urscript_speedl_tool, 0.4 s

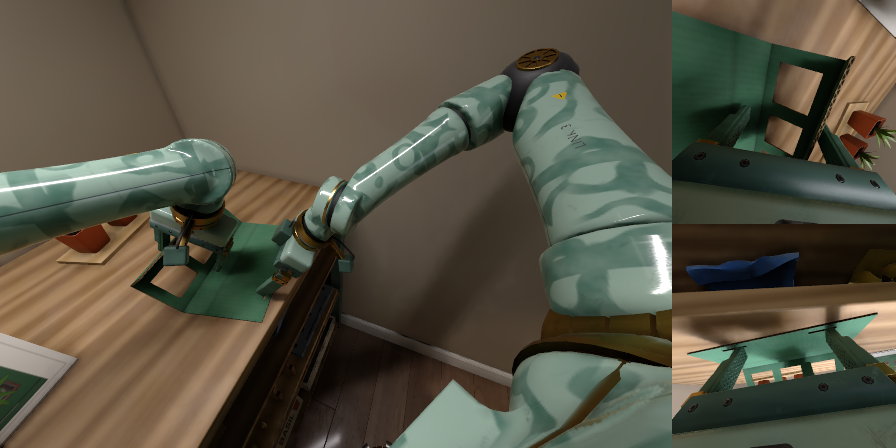R -125 366 283, -64 77 8, -13 0 -99, 110. L -271 326 275, -47 88 7, -87 -48 10, 90. Base. Camera 382, 0 67 74, 100 0 0

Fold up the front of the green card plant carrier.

speedl(in_tool([0.000, 0.000, 0.000, 0.00, 0.00, 0.00]), a=5) # right
rq_move(0) # right
speedl(in_tool([0.000, -0.012, -0.069, 0.63, -0.01, 0.00]), a=5) # left
rq_move(53) # left
set_base([-0.001, 0.000, -0.002])
